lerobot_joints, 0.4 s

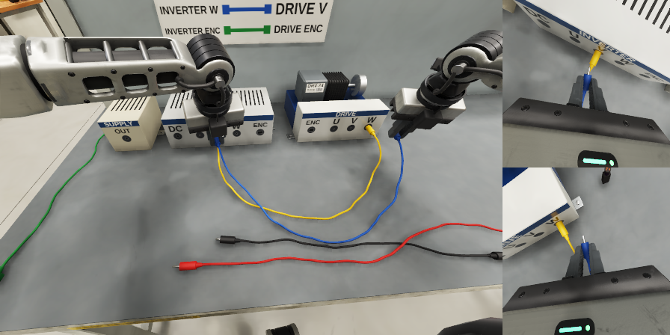R joints 116 79 -119 101 -100 72 -136, 463 -455 78, 32 -13 -94, -36 -93 0, 12. L joints 98 9 -99 83 -102 80 -98, 522 -8 79, 34 4 -94, 11 -99 0, 12. Torso joints 374. Base. Head -11 46. Camera 119 -15 388, 68 -13 -72, -19 -98 0
{"right_j1.pos": 116.3, "right_j2.pos": 78.9, "right_j3.pos": -118.8, "right_j4.pos": 100.6, "right_j5.pos": -99.5, "right_j6.pos": 71.7, "right_j7.pos": -135.8, "right_grip.pos": 11, "left_j1.pos": 97.8, "left_j2.pos": 9.3, "left_j3.pos": -98.9, "left_j4.pos": 82.8, "left_j5.pos": -101.5, "left_j6.pos": 80.0, "left_j7.pos": -98.4, "left_grip.pos": 11, "t1.pos": 374.0, "forward.pos": 0.0, "left.pos": 0.0, "turn_left.pos": 0.0, "pan.pos": -11.0, "tilt.pos": 45.9}

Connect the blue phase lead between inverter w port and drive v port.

{"right_j1.pos": 113.3, "right_j2.pos": 73.1, "right_j3.pos": -117.3, "right_j4.pos": 97.4, "right_j5.pos": -94.5, "right_j6.pos": 67.1, "right_j7.pos": -147.4, "right_grip.pos": 0, "left_j1.pos": 96.7, "left_j2.pos": 8.2, "left_j3.pos": -98.1, "left_j4.pos": 78.4, "left_j5.pos": -100.7, "left_j6.pos": 76.0, "left_j7.pos": -113.1, "left_grip.pos": 0, "t1.pos": 374.0, "forward.pos": -0.1, "left.pos": 0.0, "turn_left.pos": 0.0, "pan.pos": -10.9, "tilt.pos": 45.9}
